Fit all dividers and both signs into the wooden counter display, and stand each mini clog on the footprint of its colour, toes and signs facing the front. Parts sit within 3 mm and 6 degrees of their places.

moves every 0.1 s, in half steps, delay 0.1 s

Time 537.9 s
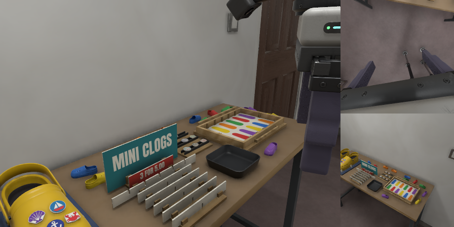C520 R539531311501600500542499591110e594505246

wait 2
R500500506502500500500
R499502514506500500500e500500500
R499502524510502499500e500498500
R498502532514502499500e498496502
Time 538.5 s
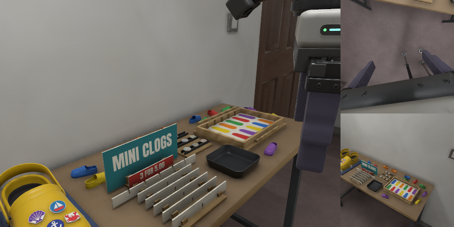C520 R539531313501600504542496590110e593505246

R498502544518502499500e498496502
R499502552522500497500e498496502
R501498562528500497500e496498504
R500494570532498496500e496496504
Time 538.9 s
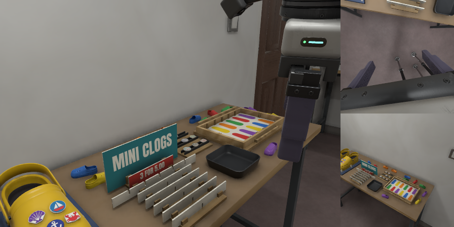C520 R539531324503598520543481588110e593504247

R502490578534498496500e496494504
R502484584538496494500e494494506
R501476590542494492500e494494506
R499468594547492490500e494496506
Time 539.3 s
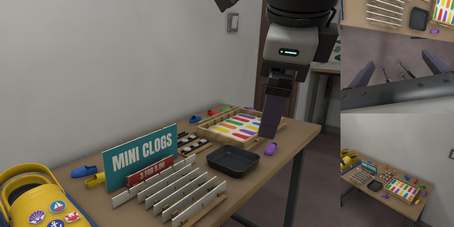C520 R539528342506589545538456581110e591503248

R495460596549488488500e494496506
R491450596551484487500e494494506
R485440593553480483500e494494506
R478430587555476481500e494494506
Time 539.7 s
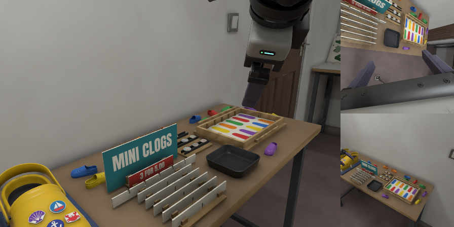C520 R538518361507567574524427564110e590501250

R468424580555472479500e494494506
R456420570555468477500e491490510
R443418557555464473500e492496508
R428420542556458471500e494492508
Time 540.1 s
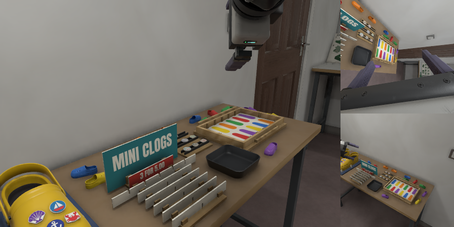C520 R529502376497533594498406533110e588499252

R414424528554454469500e491492510
R401436511550450466500e491492510
R390450492548446462500e491492510
R383466472546442462500e491492510
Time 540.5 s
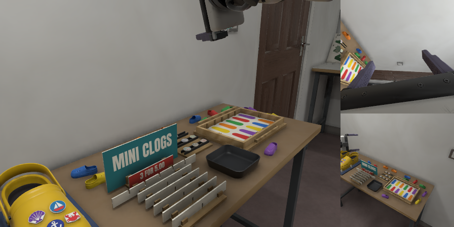C520 R509488380467503594469405493110e586496254

R380486456542438460500
R381506440536436458500
R386528424532434458500e491490512
R396546411530432455500e489496511
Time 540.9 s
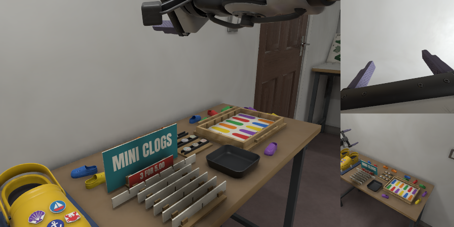C520 R484489368429496570456424452110e584494256

R409566403526432453500e487496513
R423574398524432453500e485490519
R437578401524432453500e481492523
R452580411527432451500e470498533
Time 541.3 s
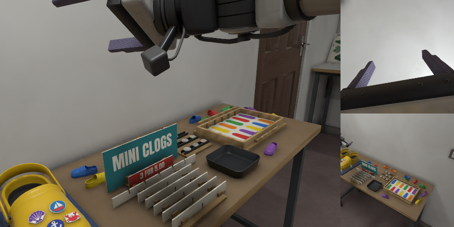C520 R467504348406516530466450420110e581493260

R464576428533432450500e460504542
R472572457541434448500
R480566491549436448500
R493560526553442451500
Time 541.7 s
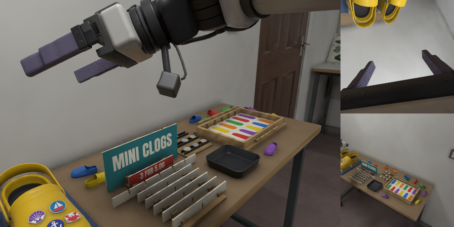C520 R461519338412547495496483402110e571495271

R505556550550448453500
R517554565544454454500
R526554573538460454500
R536554576534464456500
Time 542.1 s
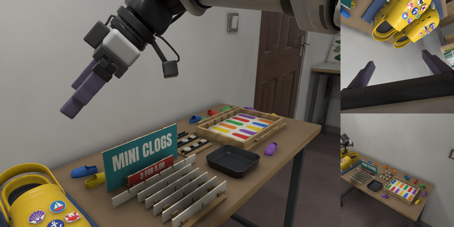C520 R464530350437577489530511405110e560500289

R544550576530468455500
R550546573524472457500
R553540569520476459500
R553536565516478461500
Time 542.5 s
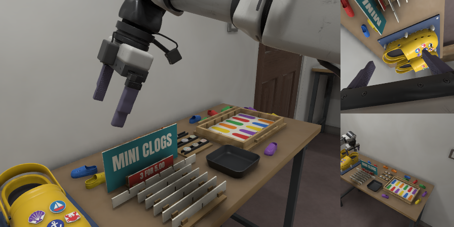C520 R474540366465594494553515417110e555505304

R551530559512482465500
R547524552508486468500
R544518544507488472500
R538514536505490476500
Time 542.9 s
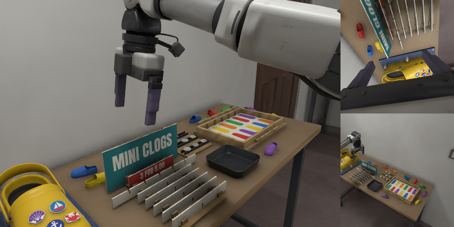C520 R485545377489599498565506424110e553509315

R529510527503494482500
R521508521503496486500
R513506511
R506502504500498496500
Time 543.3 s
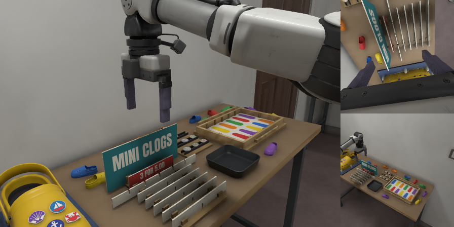C520 R490547381499600500568501427110e553510319

hold
hold
hold
R500514500500500500460
R500530500502500502460
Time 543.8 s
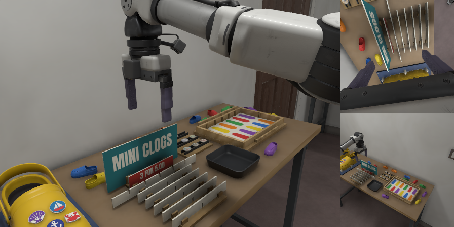C520 R490547381500600500569500427110e553511319

R500556500504500502460
R498574500504500502500
R498588502504500504500e499544478
R500590502504500504460
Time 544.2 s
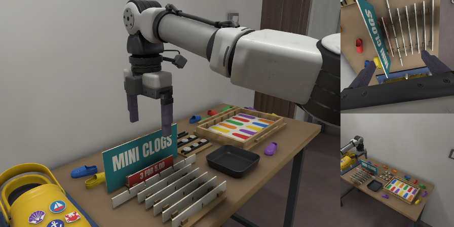C520 R490560381499600502569502427092e552519315

R500584500504500504460
R498574500504500502460
R500554502502500502460
R500534500502500502500
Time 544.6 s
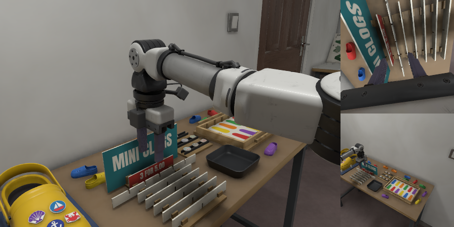C520 R490577382496600505568506427034e553528312

R500514500
hold
hold
R500510500
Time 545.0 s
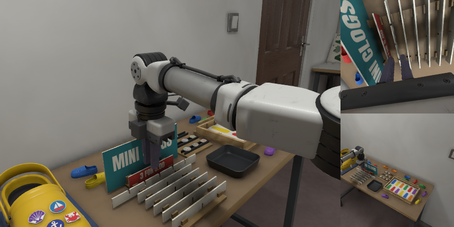C520 R490580382496600505568507427016e553529312

R500522502
R500536502
R500540502
R500538502e502512502
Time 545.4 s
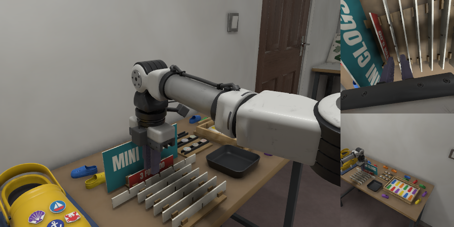C520 R490586382496600505568507427016e554533312

R500530500
R500524500
R500520500
R500512500
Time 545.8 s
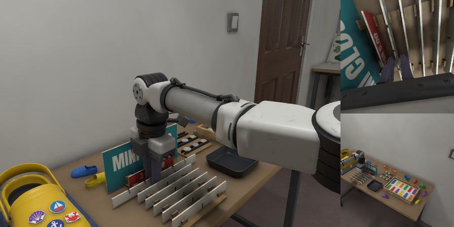C520 R490591382496600505568507427016e554534312

hold
R500500500500502500500
R500500500500502500484
hold
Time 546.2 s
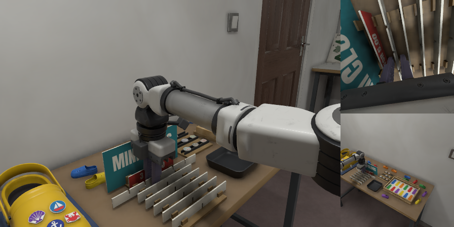C520 R490592382496600505568507427016e554535312

hold
hold
hold
hold
